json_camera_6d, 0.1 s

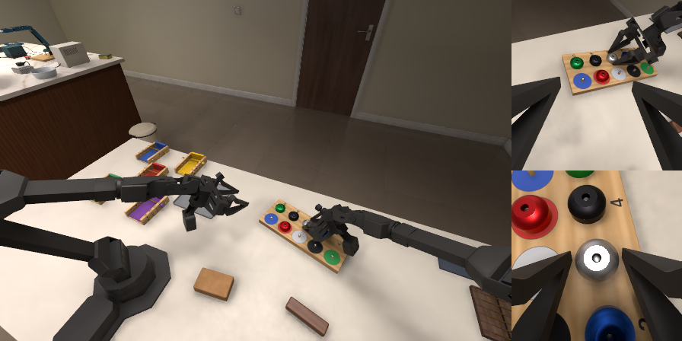R 185 187 773, -43 30 85, 72 -46 53, 46. L -47 80 645, 77 22 60, 47 43 -77, 66. Camera 677, 0 -76 -66
{"right": {"position": [0.185, 0.187, 0.773], "rotation": [-0.544, -0.839, 0.015, 0.719, -0.456, 0.525], "gripper": 0.046}, "left": {"position": [-0.047, 0.080, 0.645], "rotation": [0.426, -0.875, -0.230, 0.471, 0.432, -0.769], "gripper": 0.066}}

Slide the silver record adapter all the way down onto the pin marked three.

{"right": {"position": [0.185, 0.186, 0.773], "rotation": [-0.544, -0.839, 0.013, 0.717, -0.457, 0.526], "gripper": 0.046}, "left": {"position": [-0.047, 0.080, 0.645], "rotation": [0.428, -0.874, -0.231, 0.471, 0.434, -0.768], "gripper": 0.066}}
